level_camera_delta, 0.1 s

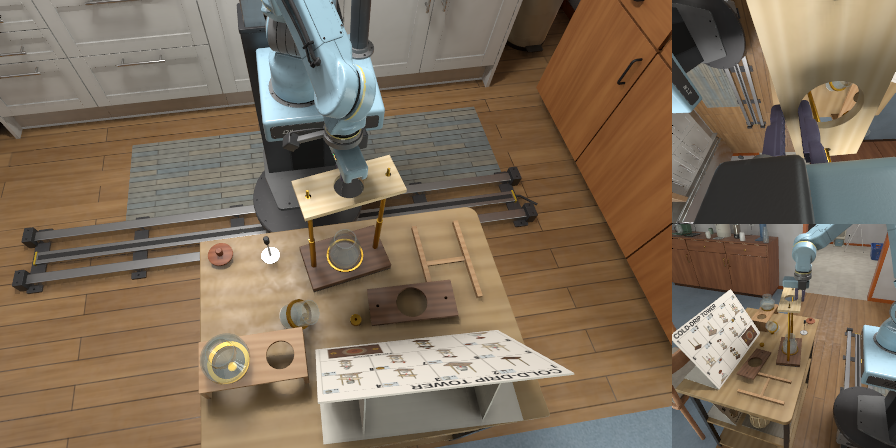R 14 697 527, -1 100 0, 32 0 -95, 14. Base. Camera 1742, 0 87 50, 100 0 0

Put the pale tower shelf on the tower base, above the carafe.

R501515499500501501494
